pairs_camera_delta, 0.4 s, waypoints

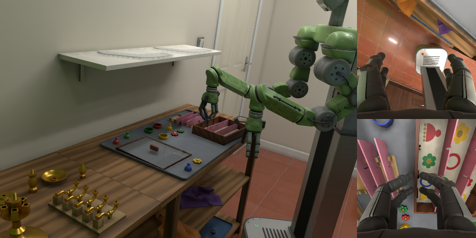R 165 -13 1865, -12 93 35, 81 29 -51, 12, tips 18 -13 147, 18 14 147, -18 14 146, -18 -13 146. L 320 131 1478, -11 94 33, 4 -32 95, 126, tips 18 74 147, 18 -74 147, -18 -74 147, -18 74 147. Base. Camera 657, 11 -94 -33

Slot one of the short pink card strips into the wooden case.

R: position x=-60 y=-14 z=+39 rotation rx=-1.3 ry=-3.1 rz=-1.7 grip=+1 index index_x=+0 index_y=+0 index_z=+0 middle middle_x=+0 middle_y=+1 middle_z=+0 ring ring_x=+0 ring_y=-1 ring_z=+1 | L: position x=+0 y=+0 z=+0 | base forward=+0 left=+0 turn_left=+0.0
